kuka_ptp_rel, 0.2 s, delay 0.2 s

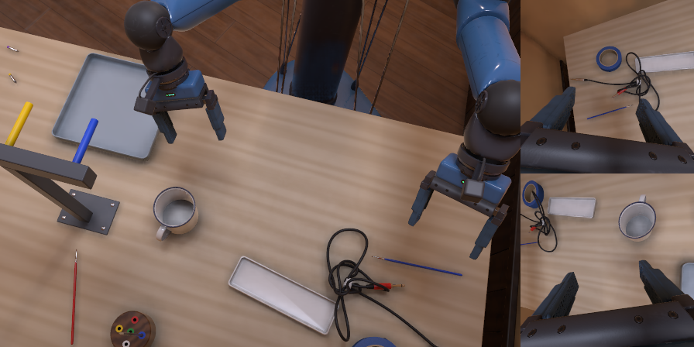R joints 39 -13 122 27 -96 156, 385 -332 207, 43 24 -87, -8 -95 -29, 94. L joints -13 10 107 1 -79 150, 599 89 274, 59 -16 -79, -59 -76 -28, 94. Torso joints 830. Base. Camera 765 -216 1004, -35 1 -94, 1 100 0

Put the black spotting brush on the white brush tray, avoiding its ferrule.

R: PTP_REL {A1 -0.05, A2 -0.17, A3 0.78, A4 0.01, A5 -0.48, A6 0.29}
L: PTP_REL {A1 0.02, A2 -0.03, A3 0.65, A4 0.04, A5 -0.57, A6 0.02}
SET_torso({t1 -18.7})
